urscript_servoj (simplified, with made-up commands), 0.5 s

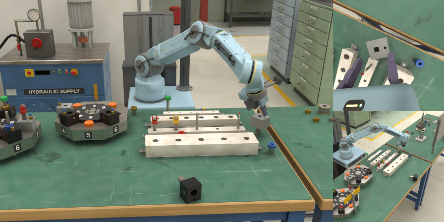R joints -40 56 -25 55 19 99 37, 591 410 112, -26 40 -88, 81 58 2, 61. Torso joints 481. Base. Camera 1801 0 655, -92 4 -40, 5 100 0
servoj([-0.7012, 0.9773, -0.4435, 0.9578, 0.3396, 1.7207, 0.6388])
rq_move(39)
set_torso([0.481])
set_base([0.000, 0.000, 0.0000])

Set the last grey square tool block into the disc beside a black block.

servoj([-0.6963, 1.0062, -0.4325, 0.9049, 0.3221, 1.7514, 0.6310])
